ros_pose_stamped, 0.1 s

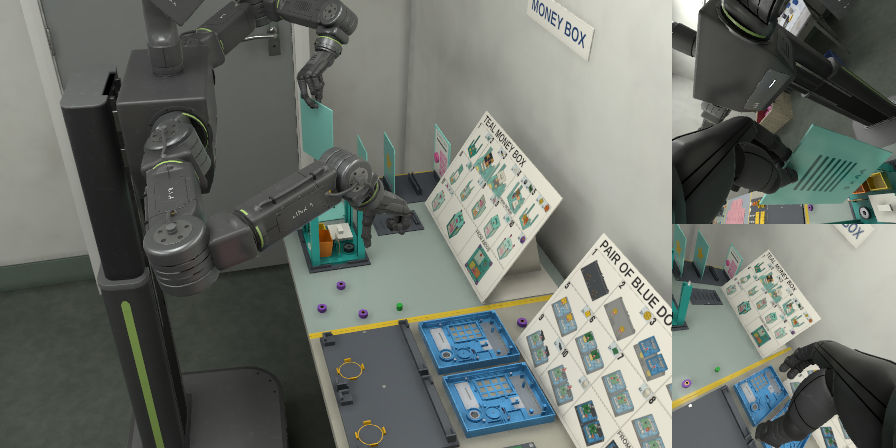R 433 -330 312, 0 0 -100, 88 48 0, 61, tips 13 2 104, 20 77 105, 5 76 105, -9 34 55, -18 33 50. L 354 147 355, 12 -33 -94, 86 50 -7, 0, tips 13 -34 104, 20 -45 105, 5 -45 105, -8 -35 47, -18 -35 43. Base. Camera 231 -1382 1092, 9 81 -58, 99 -12 -2
right_pose: {position: {x: 0.4326, y: -0.3297, z: 0.3121}, orientation: {x: -0.508, y: -0.861, z: -0.002, w: 0.001}}
right_gripper: {position: 0.0614}
right_thumb: {thumb_x: 0.0126, thumb_y: 0.0024, thumb_z: 0.1042}
right_index: {index_x: 0.0198, index_y: 0.0766, index_z: 0.1054}
right_middle: {middle_x: 0.0052, middle_y: 0.0762, middle_z: 0.1054}
right_ring: {ring_x: -0.0086, ring_y: 0.0339, ring_z: 0.0553}
right_little: {little_x: -0.0184, little_y: 0.0328, little_z: 0.0504}
left_pose: {position: {x: 0.3544, y: 0.1467, z: 0.3546}, orientation: {x: 0.486, y: 0.856, z: -0.115, w: 0.135}}
left_gripper: {position: 0.0000}
left_thumb: {thumb_x: 0.0127, thumb_y: -0.0340, thumb_z: 0.1045}
left_index: {index_x: 0.0199, index_y: -0.0447, index_z: 0.1053}
left_middle: {middle_x: 0.0049, middle_y: -0.0451, middle_z: 0.1053}
left_ring: {ring_x: -0.0085, ring_y: -0.0350, ring_z: 0.0473}
left_little: {little_x: -0.0183, little_y: -0.0349, little_z: 0.0431}
base: {forward: 0.0000, left: 0.0000, turn_left: 0.000}

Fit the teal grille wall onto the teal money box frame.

right_pose: {position: {x: 0.4335, y: -0.3289, z: 0.3120}, orientation: {x: -0.508, y: -0.861, z: -0.002, w: 0.001}}
right_gripper: {position: 0.0612}
right_thumb: {thumb_x: 0.0126, thumb_y: 0.0022, thumb_z: 0.1047}
right_index: {index_x: 0.0198, index_y: 0.0764, index_z: 0.1054}
right_middle: {middle_x: 0.0049, middle_y: 0.0763, middle_z: 0.1054}
right_ring: {ring_x: -0.0087, ring_y: 0.0339, ring_z: 0.0546}
right_little: {little_x: -0.0182, little_y: 0.0328, little_z: 0.0505}
left_pose: {position: {x: 0.3553, y: 0.1476, z: 0.3543}, orientation: {x: 0.486, y: 0.856, z: -0.116, w: 0.135}}
left_thumb: {thumb_x: 0.0138, thumb_y: -0.0473, thumb_z: 0.0989}
left_index: {index_x: 0.0182, index_y: -0.0382, index_z: 0.1025}
left_middle: {middle_x: 0.0047, middle_y: -0.0392, middle_z: 0.1019}
left_ring: {ring_x: -0.0085, ring_y: -0.0351, ring_z: 0.0470}
left_little: {little_x: -0.0180, little_y: -0.0349, little_z: 0.0432}
base: {forward: 0.0088, left: 0.0194, turn_left: -0.094}
